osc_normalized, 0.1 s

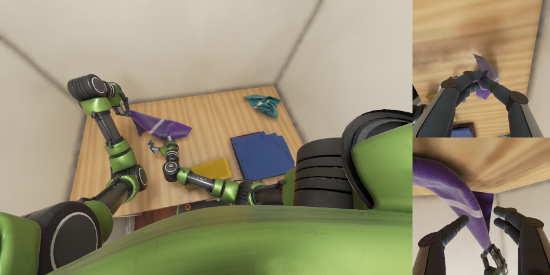R 486 179 930, 75 59 -31, -60 80 5, 44, tips 0 -31 145, 12 30 146, -12 30 146. L 586 268 1076, 0 -1 -100, 97 -22 0, 0, tips 0 9 145, 12 -4 147, -12 -8 145. Base. Head -12 64. Camera 94 -10 1662, 43 -9 -90, -21 -98 0

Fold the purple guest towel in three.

[0.000, 0.000, 0.000, 0.000, 0.000, 0.000, 0.30, 0.000, 0.000, 0.000, 0.000, 0.000, 0.000, 0.000, 0.000, 0.000, 0.000, 0.000, 0.000, 0.000, 0.000, 0.000, 1.00, 0.000, 0.000, 0.000, 0.000, 0.000, 0.000, 0.000, 0.000, 0.000, 0.000, 0.010, 0.000, 0.000, 0.000]
